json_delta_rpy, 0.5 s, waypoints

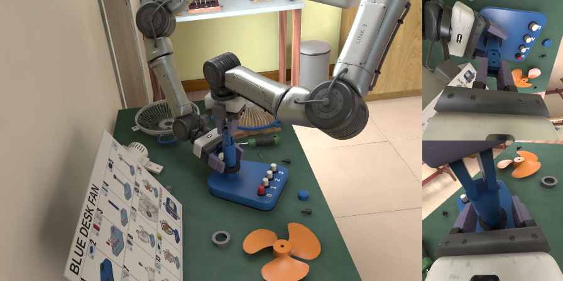R 323 -26 89, -14 95 -26, 99 15 0, 67. L 322 -28 192, -2 -1 -100, -46 89 0, 21. Base. Camera 898 770 812, -45 -70 -55, -80 59 -9

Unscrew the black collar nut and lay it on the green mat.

{"right": {"position": {"x": 0.2, "y": 1.3, "z": 0.8}, "rotation": {"roll": 0.2, "pitch": 0.1, "yaw": -42.4}}, "left": {"position": {"x": 1.7, "y": 2.2, "z": -3.4}, "rotation": {"roll": 0.6, "pitch": -0.9, "yaw": -0.1}, "grip": 0.00}, "base": {"forward": 0.1, "left": 0.0, "turn_left": 0.0}}
